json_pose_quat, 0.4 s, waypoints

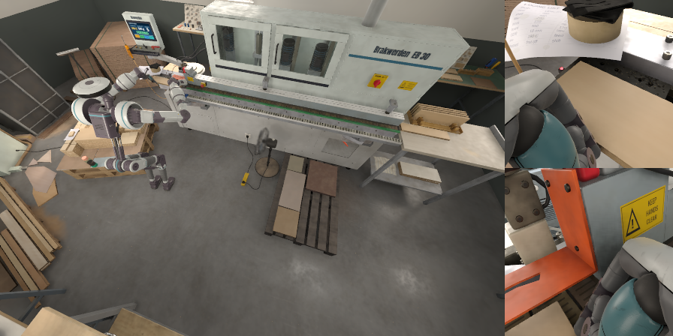R 971 -266 915, 56 36 -74, 51 -86 -3, 0, tips 29 52 101, 29 43 145, 9 55 93. L 964 100 917, 20 -44 -87, -76 -64 14, 0, tips 30 -53 100, 26 -58 153, 9 -55 93. Base. Camera -952 -1359 2154, 54 5 -84, 12 -99 1
{"right": {"position": [0.971, -0.266, 0.915], "rotation": [0.108, -0.901, -0.244, -0.343], "gripper": 0.000, "thumb": [0.029, 0.052, 0.101], "index": [0.029, 0.043, 0.145], "middle": [0.009, 0.055, 0.093]}, "left": {"position": [0.964, 0.100, 0.917], "rotation": [0.165, 0.885, -0.394, 0.188], "gripper": 0.000, "thumb": [0.030, -0.053, 0.100], "index": [0.026, -0.058, 0.153], "middle": [0.009, -0.055, 0.093]}, "base": [0.000, 0.000, 0.000]}

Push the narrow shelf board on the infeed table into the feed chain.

{"right": {"thumb": [0.029, 0.054, 0.100], "index": [0.027, 0.053, 0.150]}, "left": {"position": [1.022, 0.085, 0.914], "rotation": [0.167, 0.884, -0.394, 0.187], "thumb": [0.030, -0.055, 0.099], "index": [0.026, -0.059, 0.154]}}
